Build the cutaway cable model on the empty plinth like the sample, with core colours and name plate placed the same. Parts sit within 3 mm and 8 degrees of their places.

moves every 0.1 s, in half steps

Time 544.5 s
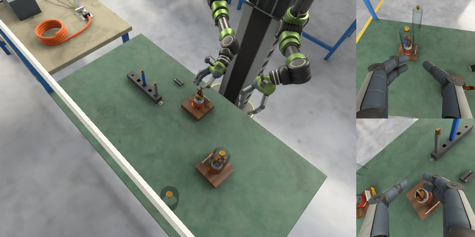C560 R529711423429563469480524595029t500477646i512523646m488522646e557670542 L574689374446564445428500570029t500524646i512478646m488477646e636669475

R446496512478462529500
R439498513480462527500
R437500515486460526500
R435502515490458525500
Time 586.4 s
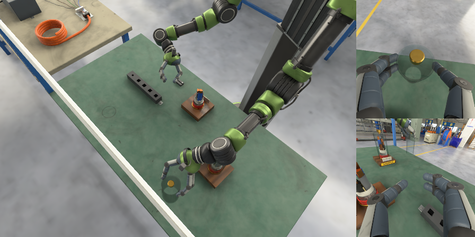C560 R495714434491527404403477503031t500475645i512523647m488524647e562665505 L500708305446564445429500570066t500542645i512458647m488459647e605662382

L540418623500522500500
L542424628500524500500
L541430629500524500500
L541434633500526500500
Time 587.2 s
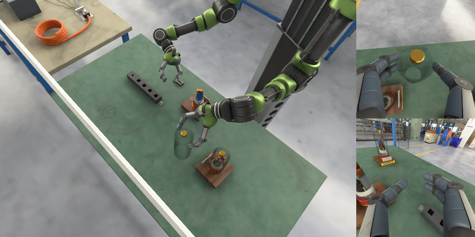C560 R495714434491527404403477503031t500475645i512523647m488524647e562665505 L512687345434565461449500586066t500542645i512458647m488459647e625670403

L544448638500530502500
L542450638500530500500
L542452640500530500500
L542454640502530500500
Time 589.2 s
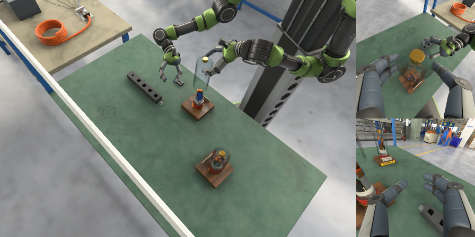C560 R495714434491527404403477503031t500475645i512523647m488524647e562665505 L534675421423564501502500600066t500542645i512458647m488459647e659666412

hold
L502498500
hold
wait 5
L507516497
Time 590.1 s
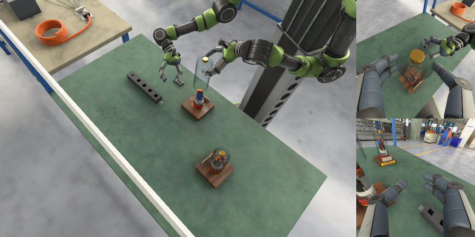C560 R495714434491527404403477503031t500475645i512523647m488524647e562665505 L534675421424564502502500600066t500542645i512458647m488459647e658667412

L507534495500500498500
L509556495
L507570497
L504582499
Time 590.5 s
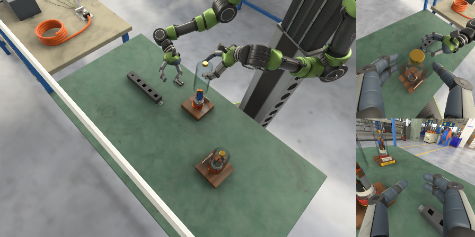C560 R495714434491527404403477503031t500475645i512523647m488524647e562665505 L535682421424565502502500600066t500542645i512458647m488459647e661666412

L504586501
L504588501
L504588501
L502588500
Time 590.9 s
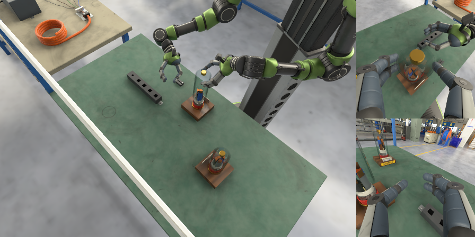C560 R495714434491527404403477503031t500475645i512523647m488524647e562665505 L535695421424565502502500600066t500542645i512458647m488459647e663665413

L504586501
L504578501
L504568501
L502554500
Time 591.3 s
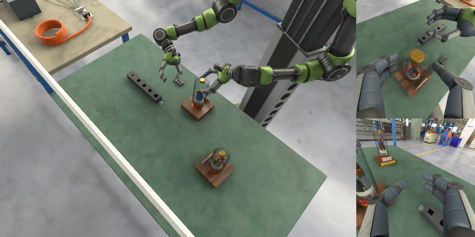C560 R495714434491527404403477503031t500475645i512523647m488524647e562665505 L535708421424565502502500600066t500542645i512458647m488459647e663665413

L502540500
L502524500
hold
hold
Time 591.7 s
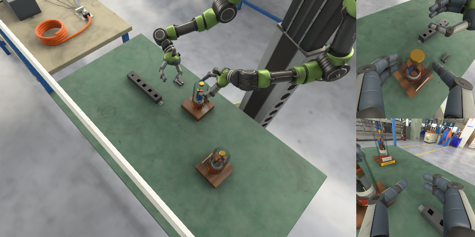C560 R495714434491527404403477503031t500475645i512523647m488524647e562665505 L535714421424565502502500600066t500542645i512458647m488459647e662665412

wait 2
Lt500493500i500506500m500506500
Lt500500501i500501500m500501500
Lt500501500i500498500m500498500
Lt500502500i500497500m500497500
L502500500t500503499i500496500m500496500
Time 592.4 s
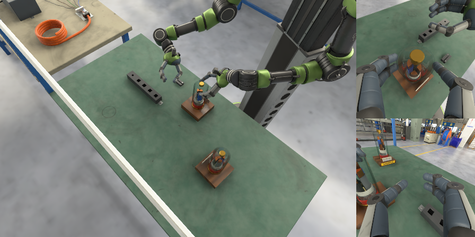C560 R495714434491527404403477503031t500475645i512523647m488524647e562665505 L535714421424565502502500600070t500544646i512456647m488457647e662665412

Lt500508500i500492500m500492500
Lt500510500i500491500m500491500
hold
Lt500504500
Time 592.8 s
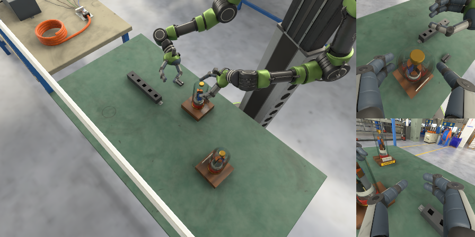C560 R495714434491527404403477503031t500475645i512523647m488524647e562665505 L535714421424565502502500600090t500554646i512447647m488448647e662665412

hold
L508492501
L516478500
L528462500
L538448500
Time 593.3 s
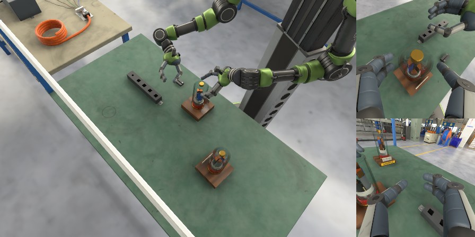C560 R495714434491527404403477503031t500475645i512523647m488524647e562665505 L537711421424565502502500600090t500554646i512447647m488447647e664665413

L544440501
L547434499
L551430499
L553420500
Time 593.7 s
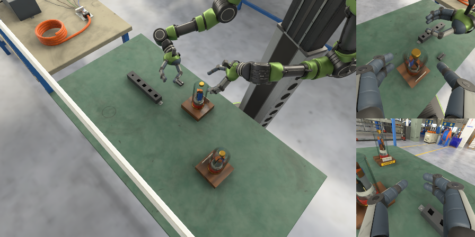C560 R495714434491527404403477503031t500475645i512523647m488524647e562665505 L545701421424565502502500600090t500554646i512447647m488447647e671662415

L553408500
L551400499
L544404501
L536418499
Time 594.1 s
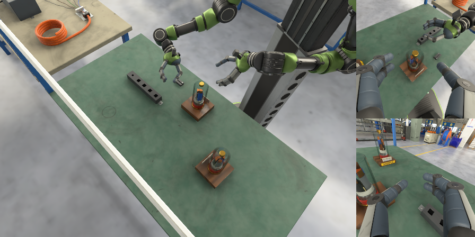C560 R495714434491527404403477503031t500475645i512523647m488524647e562665505 L552686420424565502502500600090t500554646i512447647m488447647e678658417

L526440500
hold
hold
hold
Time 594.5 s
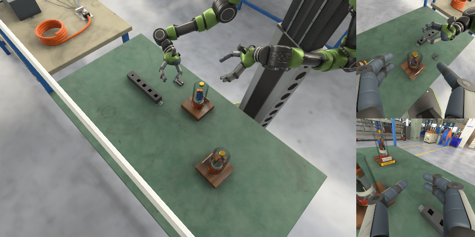C560 R495714434491527404403477503031t500475645i512523647m488524647e562665505 L554680420424565502502500600090t500554646i512447647m488447647e680657418

hold
hold
hold
hold
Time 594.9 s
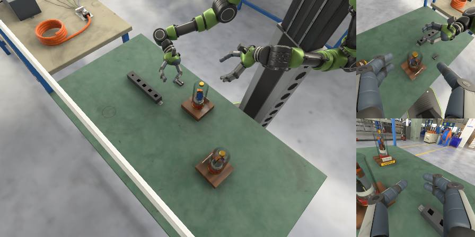C560 R495714434491527404403477503031t500475645i512523647m488524647e562665505 L554680420424565502502500600090t500554646i512447647m488447647e680657418

hold
hold
hold
hold
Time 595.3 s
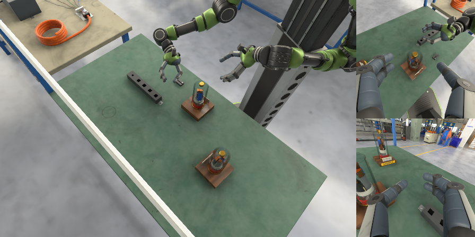C560 R495714434491527404403477503031t500475645i512523647m488524647e562665505 L554680420424565502502500600090t500554646i512447647m488447647e680657418

done
